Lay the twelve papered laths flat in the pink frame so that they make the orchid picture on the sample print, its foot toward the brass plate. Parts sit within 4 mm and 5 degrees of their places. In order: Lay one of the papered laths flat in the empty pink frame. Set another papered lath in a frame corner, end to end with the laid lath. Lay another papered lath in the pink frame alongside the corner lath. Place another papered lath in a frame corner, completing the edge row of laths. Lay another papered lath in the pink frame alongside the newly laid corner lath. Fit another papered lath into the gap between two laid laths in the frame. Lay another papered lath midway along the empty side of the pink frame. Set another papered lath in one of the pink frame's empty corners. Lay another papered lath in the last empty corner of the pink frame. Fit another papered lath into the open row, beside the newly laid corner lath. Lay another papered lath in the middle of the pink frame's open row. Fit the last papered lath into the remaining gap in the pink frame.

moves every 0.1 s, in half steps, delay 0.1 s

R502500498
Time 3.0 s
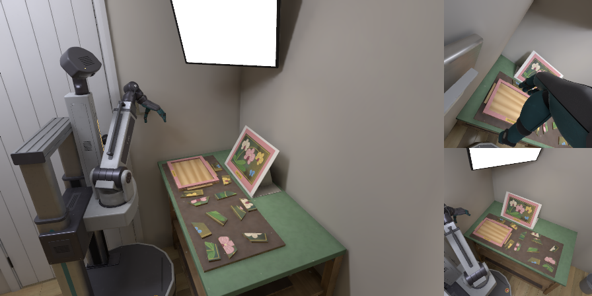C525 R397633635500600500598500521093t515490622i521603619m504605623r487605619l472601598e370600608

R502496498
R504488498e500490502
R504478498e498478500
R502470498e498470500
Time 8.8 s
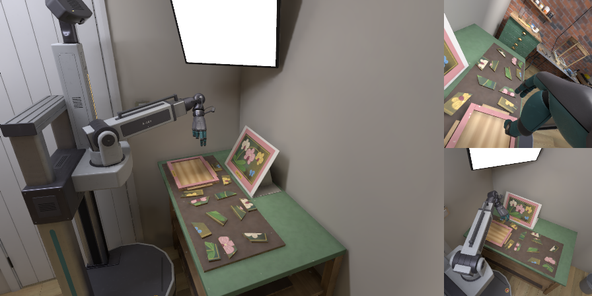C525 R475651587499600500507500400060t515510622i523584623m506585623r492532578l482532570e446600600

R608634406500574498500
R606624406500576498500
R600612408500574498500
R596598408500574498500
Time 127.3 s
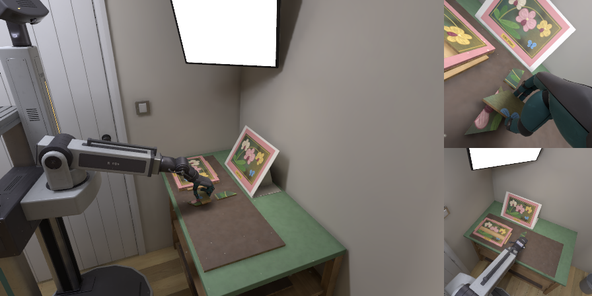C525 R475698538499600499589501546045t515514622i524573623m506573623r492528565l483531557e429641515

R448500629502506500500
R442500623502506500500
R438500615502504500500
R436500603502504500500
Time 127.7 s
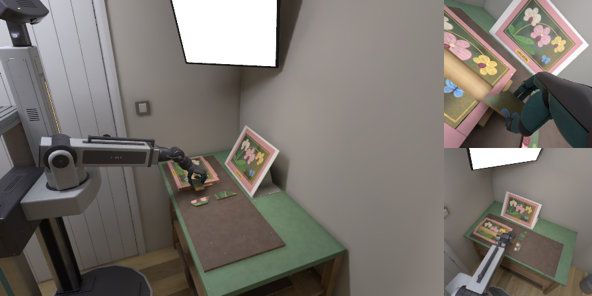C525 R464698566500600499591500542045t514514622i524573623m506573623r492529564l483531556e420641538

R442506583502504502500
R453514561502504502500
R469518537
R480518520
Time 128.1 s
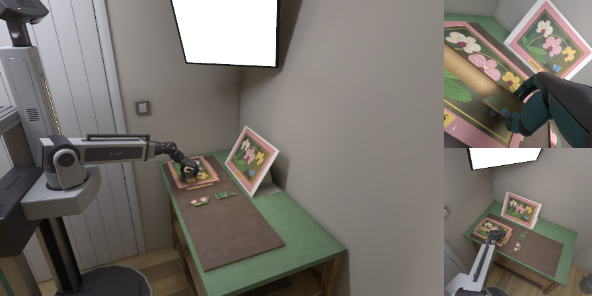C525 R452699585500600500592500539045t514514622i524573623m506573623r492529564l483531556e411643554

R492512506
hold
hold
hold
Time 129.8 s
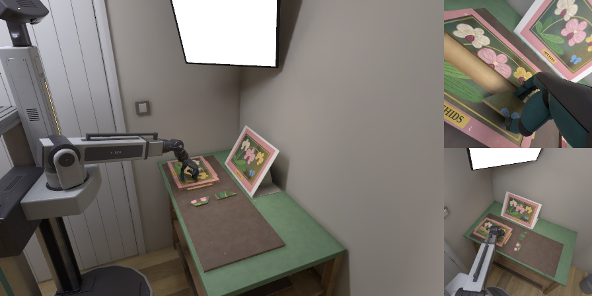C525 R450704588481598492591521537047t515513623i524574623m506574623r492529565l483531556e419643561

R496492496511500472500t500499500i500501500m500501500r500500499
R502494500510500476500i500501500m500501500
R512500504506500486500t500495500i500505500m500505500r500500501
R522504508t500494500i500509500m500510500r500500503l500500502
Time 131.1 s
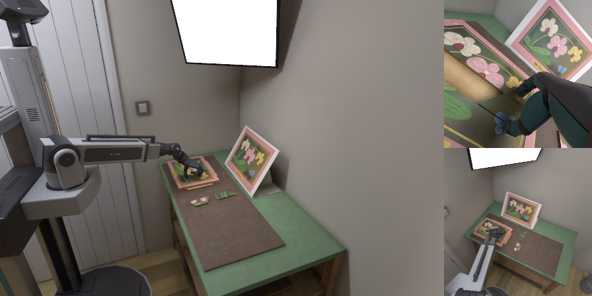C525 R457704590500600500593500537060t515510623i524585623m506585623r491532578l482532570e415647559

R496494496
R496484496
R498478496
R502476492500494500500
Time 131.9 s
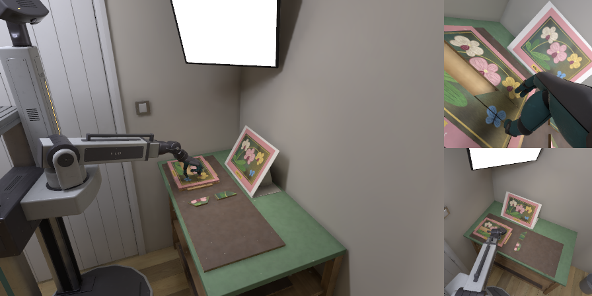C525 R457698585499600500586501551060t515510623i524585623m506585623r491532578l482532570e416642553

R525502422500432500500
R528500415502426500500
R530500413502420502500
R530500413502418502500
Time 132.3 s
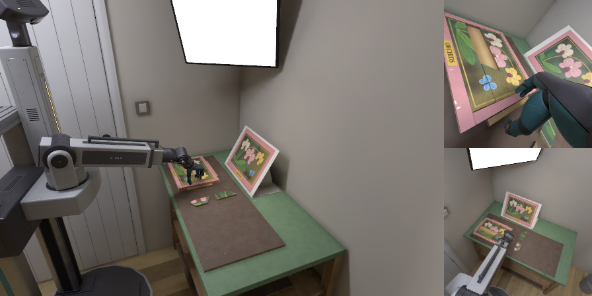C525 R461698569500600500550500586060t515510623i524585623m506585623r491532578l482532570e427642534

R528502411500418500500
R526502412500422500500
R526502414498424502500
R525500424498432502500
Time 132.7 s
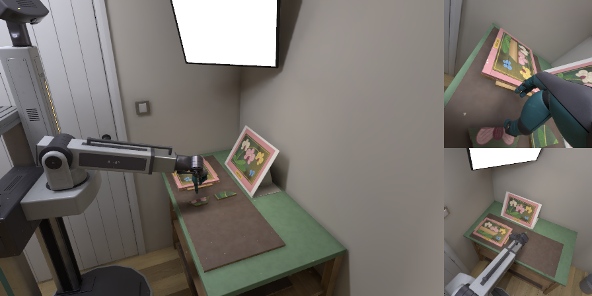C525 R467698550501600501494499600060t515510623i524585623m506585623r491532578l482532570e446643517

R521502438498444502500
R515512458498462502500
R510524476496478502500
R504532488496490502500
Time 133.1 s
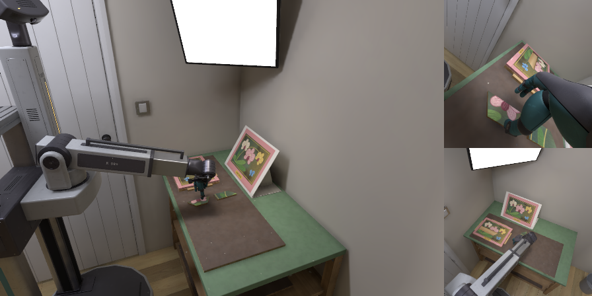C525 R471700539501600502459499591060t515510623i524585623m506585623r491532578l482532570e460644509

R502530496
R502518498
hold
hold
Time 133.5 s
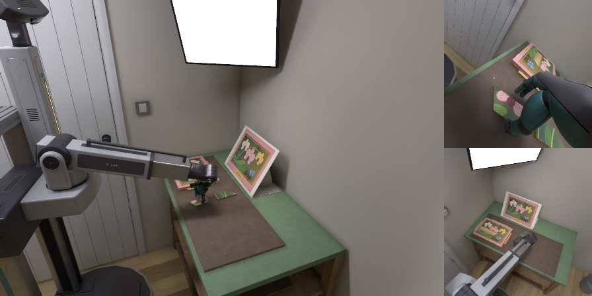C525 R471705538500600500457500590060t515510623i524585623m506585623r491532578l482532570e463648509

R500514500
R498528500
R500530500500498500500
R502522500
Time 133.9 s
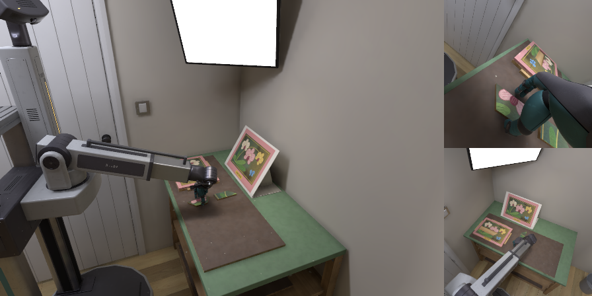C525 R470708538500600500456500590060t515510623i524585623m506585623r491532578l482532570e462651509

hold
R500504498
Rt500500499
Rt501500499m500500499
Rt501501500m500498500
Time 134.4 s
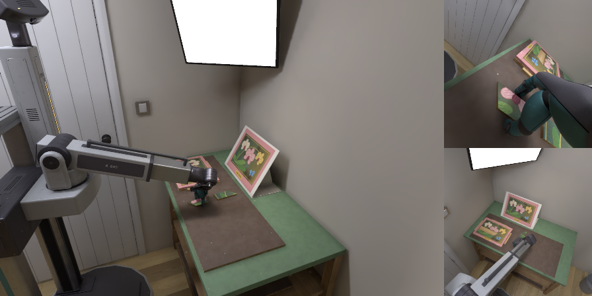C525 R470710538500600500456500590061t514510622i524585623m506585623r491532578l482532570e463653510

Rt501504500i500497500m500495500
hold
Rt501505500i500497500m500495500
Ri500497500m500495500
Ri500497500m500495500
Rt500504500m500494500
Rt500505500i500497500
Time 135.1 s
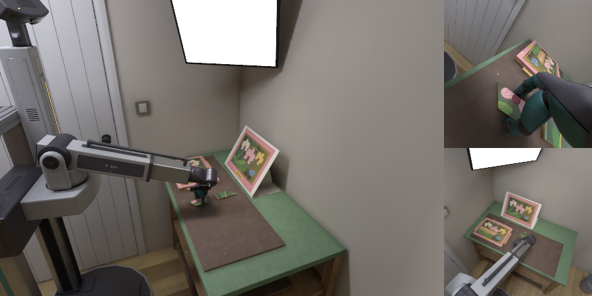C525 R470710538500600500456500590055t515512622i524580623m506582623r491532578l482532570e463653510

Ri500497500m500494500
Rt500504500i500497500m500494499
Rt500504500i500495500m500494499
Rt500504500i500494500m500494500
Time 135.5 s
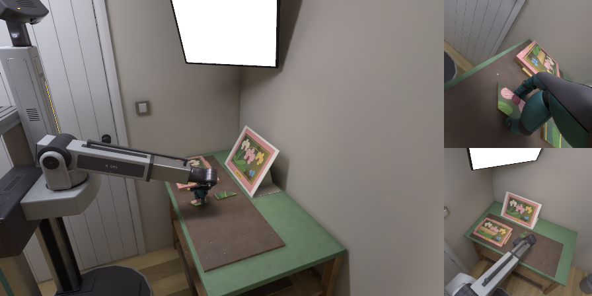C525 R470710538500600500456500590050t515514622i524577623m506579623r491532578l482532570e463653509

Rt501500500i500497500m500499500
Rt501507499i499496499m500497499r500499499l501500500
Rt501513498i499493499m500495498r500499496l501500497
Rt501517497i499491499m500493498l502499496
R502500500r500499496
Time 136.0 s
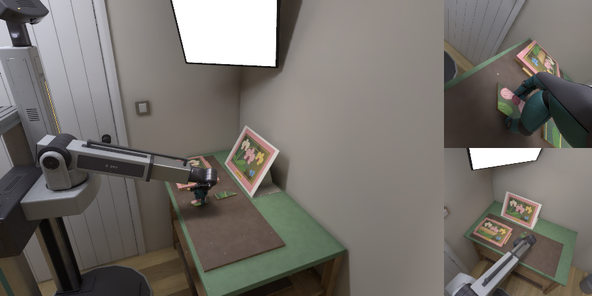C525 R470710538500600500456500590046t515515622i524575623m506575623r492531577l482532569e463653510

R502488500i499491499m500493499r500499496l502500496
R500472500502502502500t501517497r500499496l501499496
R498456506502506502500i499490499r500499496l501499496
R496452520500514500500r500499496l501499496
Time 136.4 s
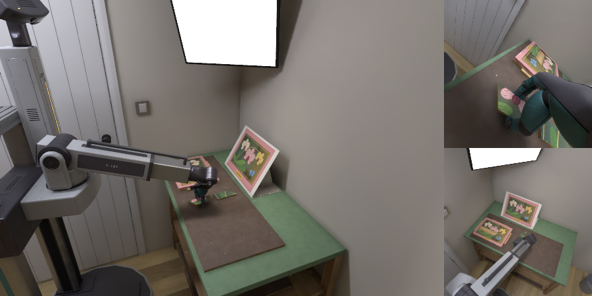C525 R470707538500600500456500590045t514515622i524575623m506575623r492530572l483531563e462651509

R489458544500528500500r500499496
R481472568500544500500t502517497r500499496l501500498
R474484596500560500500r500499496l500501498
R468494615500572500500
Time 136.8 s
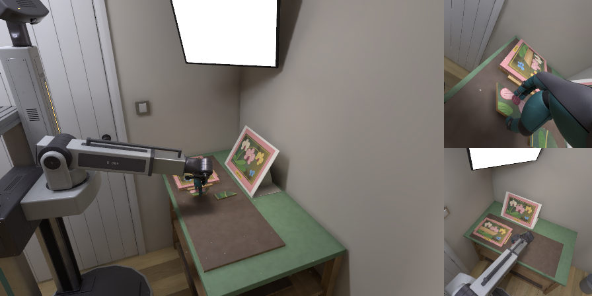C525 R468699547499600500475500597045t514515622i524575623m506575623r492529568l484530559e455643515

R464498623502578500500r500500496l500501499
R462500627502580498500
R462500627502580498500
R464500627500580498500
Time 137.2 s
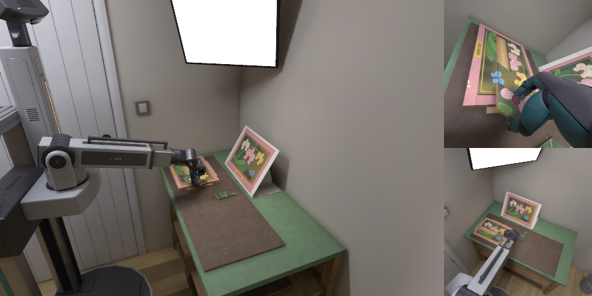C525 R461698573499600499529501596045t514515622i524575623m507575623r492528565l483531557e435642534

R464498623502578498500
R466498621502574498500
R470504607502564498500
R478512590502554496500
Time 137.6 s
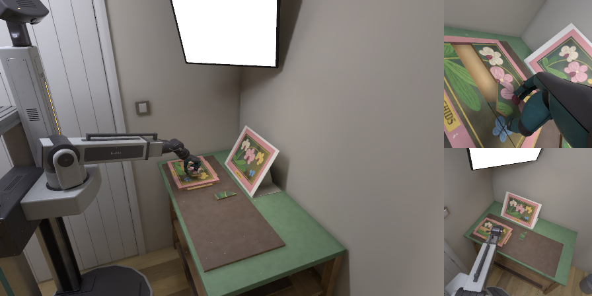C525 R453698599498600499576502565045t514515622i524575623m507575623r492528565l483531557e418642561

R485516560502538496500
R493516532500522498500
R498512512500510500500
R500504504
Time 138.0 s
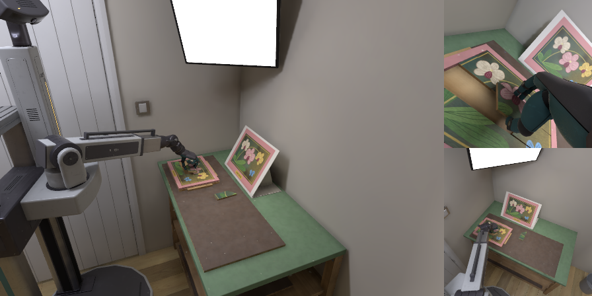C525 R449701613500600500592500539045t514515622i524575623m507575623r492528565l483531557e411645578

hold
hold
R502502502504498492500
R500506506508498484500
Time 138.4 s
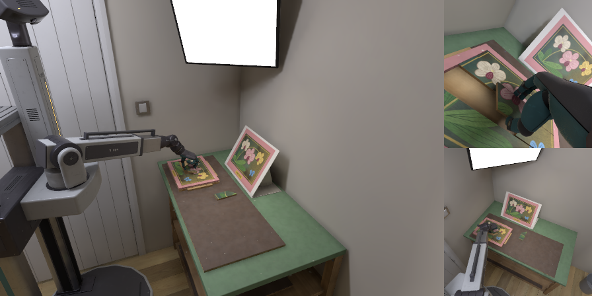C525 R449702614500600500592500538045t514515622i524575623m507575623r492528565l483531557e411646579

R498508502510498478500
R498508498510500478500
R496508496508500480500
R498506498506500486500
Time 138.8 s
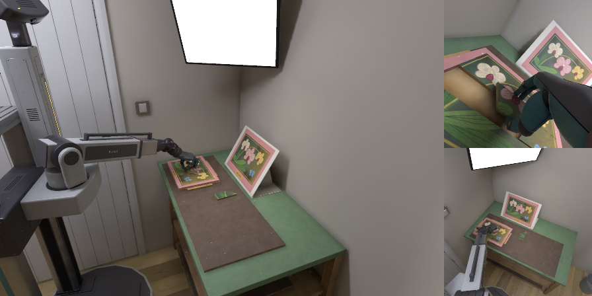C525 R449703614514599506591485539045t514515622i524575623m507575623r492528565l483531557e405651577

R500504498504500494500
hold
hold
Rt502513498i499493499m499494499
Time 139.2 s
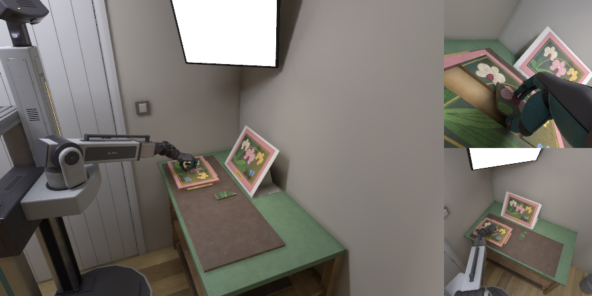C525 R449704614520598509590478538045t514515622i524575623m507575623r492528565l483531557e402653576

R502498500500500502500t501504500i500498500m500498500r500500499
R506494500494500514500t500499500i500501500m500501500r500499500
R510490500488500526500r499500500
R506492500489500528500i500501500m500501500r500500499
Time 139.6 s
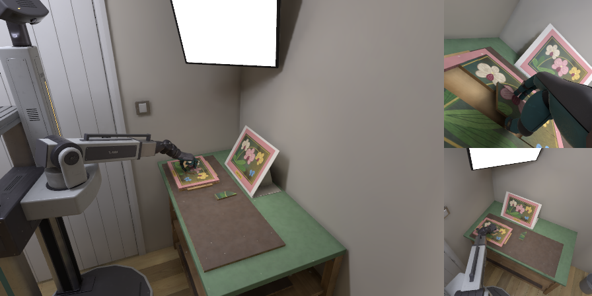C525 R449704614514599506591485538048t515514622i524576623m506576623r492528565l483531557e404652576

R500494500490500524500t500499500i500501500m500501500r500501500
R490498494494500514500t500497500i500503500m500503500
R484500490t500493500i500507500m500507500r500500503l500500503
R478504488t500495500i500509500m500508500r500500503l499500505
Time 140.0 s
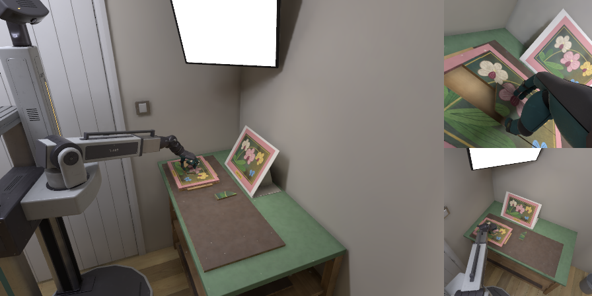C525 R448703614500600500592500539052t515512622i524578623m506579623r492529566l483531557e410646579

R480504490t500498500i500506500r499502509l499501509
R484502492t500502500l500501506
R490502494
R496502496i500499500r500501503l500501502
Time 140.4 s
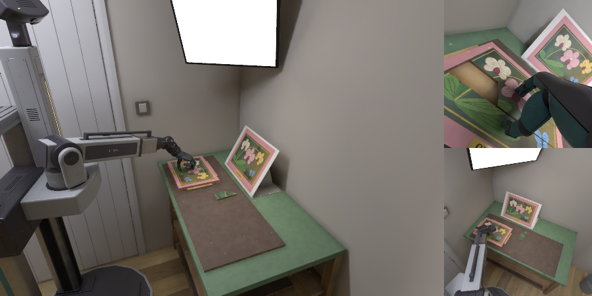C525 R443703612500600500592500539062t515509622i524586623m506586623r492530574l482532565e406647577

Rr500501503l500501502
R502500498l500500505
Rl500500504
hold
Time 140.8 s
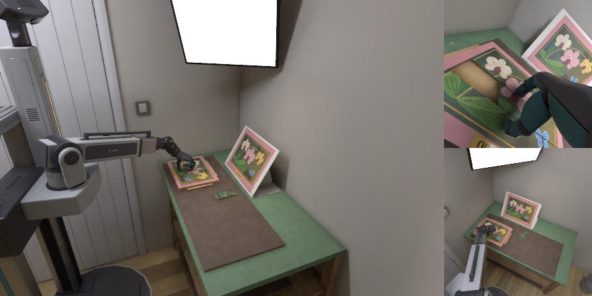C525 R443704612500600500592500539061t515510622i524585623m506586623r491531578l482532569e405647577

R506498500
R508494502
R508484502
R506476498500498500500
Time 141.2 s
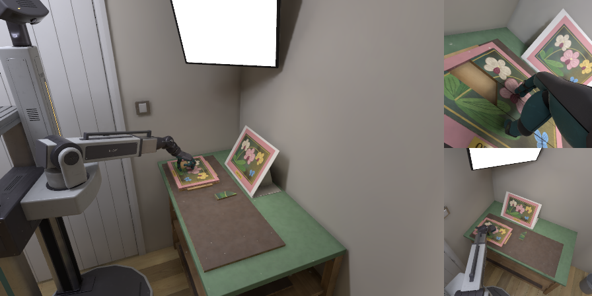C525 R444703612500600500592500539061t515510622i524585623m506586623r491531578l482532570e406647577

R510476492500494500500
R516480486500490500500
R531488471500478500500
R549496453500464502500
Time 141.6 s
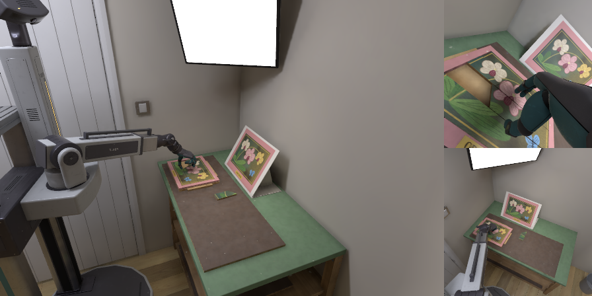C525 R446698610500600500590500544061t515510622i524585623m506586623r491531578l482532570e408643575

R567500435500448502500
R579500425500440500500
R587500418502434500500
R588500416502432500500
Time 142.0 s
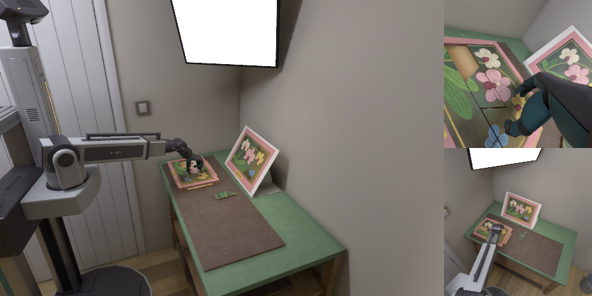C525 R460698596499600499566501575061t515510622i524585623m506586623r491531578l482532570e423642559

R587500416502432500500
R585500418500432500500
R585502418500432500500
R587502416500432500500
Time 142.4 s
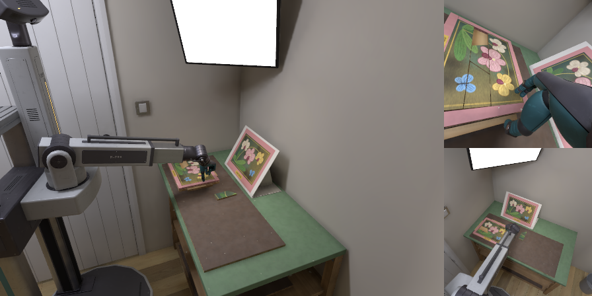C525 R478698579500600500522500598061t515510622i524585623m506586623r491531578l482532570e450643541

R587502416500434500500
R583502420500436500500
R571502433498444502500
R557504445498454502500
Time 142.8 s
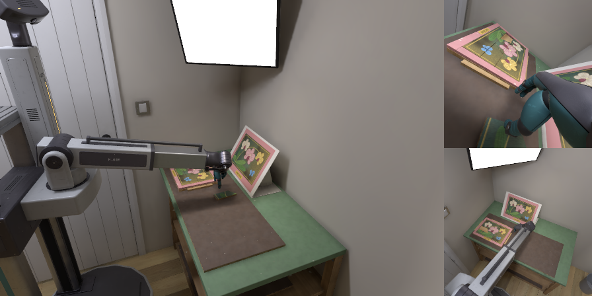C525 R495698562500600502475498597061t515510622i524585623m506586623r491531578l482532570e479644528

R537514461498468500500
R522524478498482500500
R508530492
R502530498
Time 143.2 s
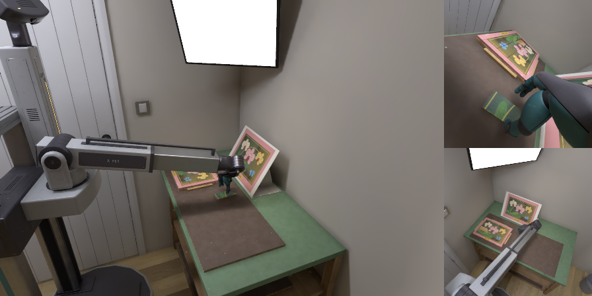C525 R503702555500600501456499590061t515510622i524585623m506586623r491531578l482532570e494647524

R500518500498500500500
hold
hold
hold
hold
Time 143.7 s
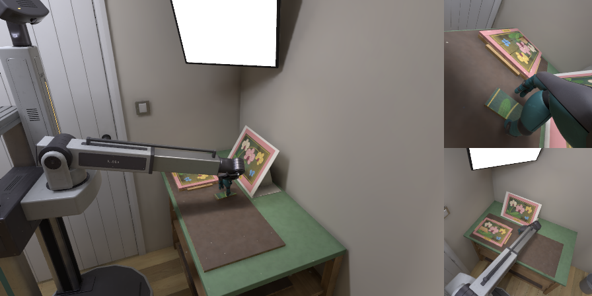C525 R502705555500600500456500590061t515510622i524585623m506586623r491531578l482532570e495650524

R500512498
R498524496
R498526496
R498520498
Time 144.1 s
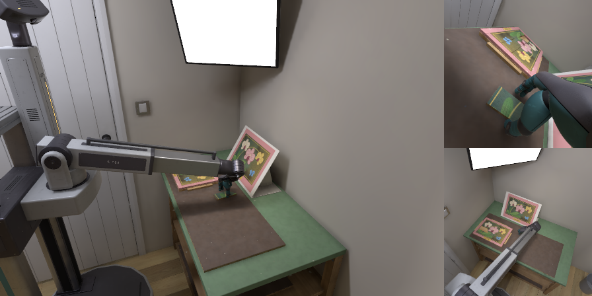C525 R502708554499600500456500590061t515510622i524585623m506586623r491531578l482532570e495652524

R500510500
hold
hold
Rt500504500m500496500
Rt500505500i500498500m500495500
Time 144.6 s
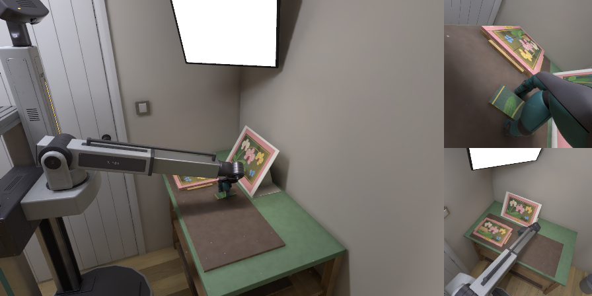C525 R502710554500600500456500590061t515510622i524585623m506586623r491531578l482532570e494654524

Rm500495500
Rt500504500m500494500
Ri500499500m500494500
Rt500503500i500499500m500494500
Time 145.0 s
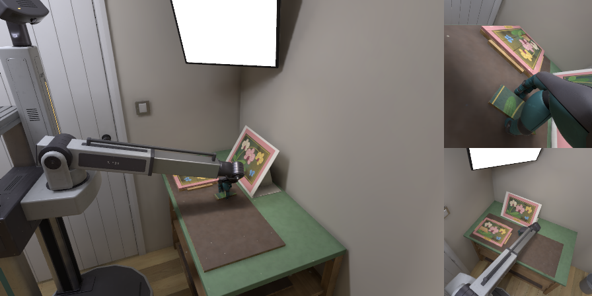C525 R502710554500600500456500590054t515512622i524583623m506580623r491531578l482532570e494654524

Rt500504500m500494500
Rt500502500m500499500
R502502498t500500499m500499499
Ri500499499
Ri500499500
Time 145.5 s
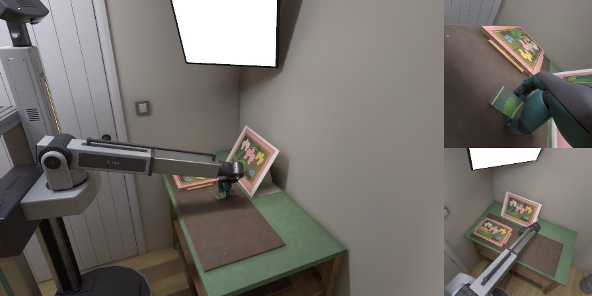C525 R502710554500600500456500590051t515513622i524582623m506576623r491531578l482532570e494654524

Rt500505500i500502500m500496499
Rt501512499i500499501m500493499r500499496l501500497
Rt501517498i499496500m500491498l501499496
R500492500r500499496l502499496
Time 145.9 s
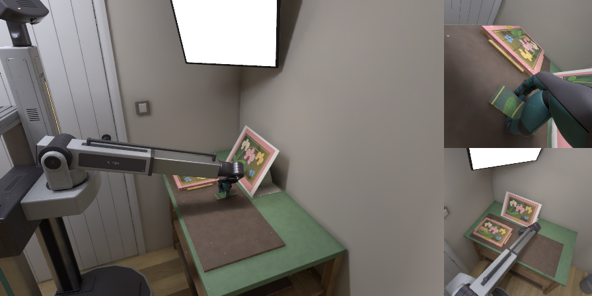C525 R502710554500600500456500590050t515514622i524582623m506575623r491531578l482532569e494654524

R500478500t500514498m499490498r500499496l502499496
R498462502500502500500i500498500m499488497r500499496l501500496
R492454508500506500500t500514498i500497500m500486497r500499496l501499496
R476456524500514500500t500514497r500499496l501499496
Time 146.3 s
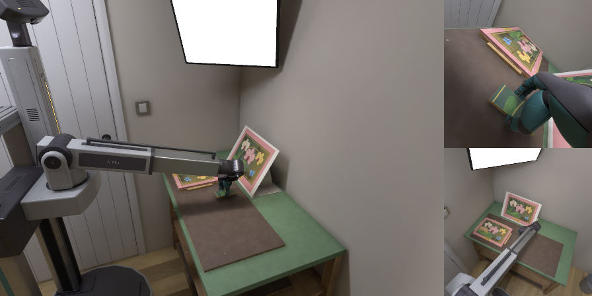C525 R502706555500600500456500590046t516517622i523578623m506576623r492530573l484531563e494651524

R461464543500526500500r500499496l501500496
R441476561500538500500
R425490579500550500500t499515497r500499496
R416498590502556500500r500500496l500500499
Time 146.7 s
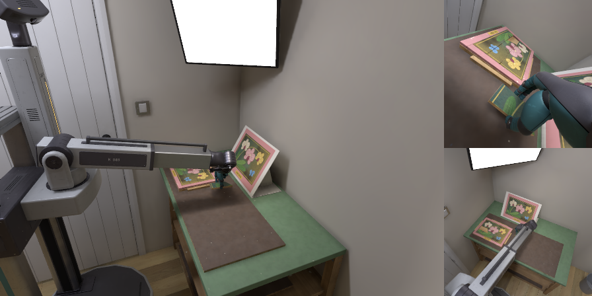C525 R494698563500600500473500596045t516517622i523578623m507576624r492529569l484531558e482644530

R414500592502558500500
R412498594502558500500
R412498594500558500500r500500497
R412498594500558500500
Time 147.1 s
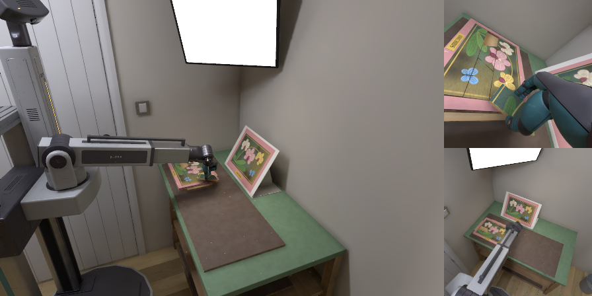C525 R476698583499600500515500599045t515517622i523578623m507576624r492529566l484531557e454643544

R412498596502560498500
R412500596502560498500
R412500596502558500500
R414498594500556500500
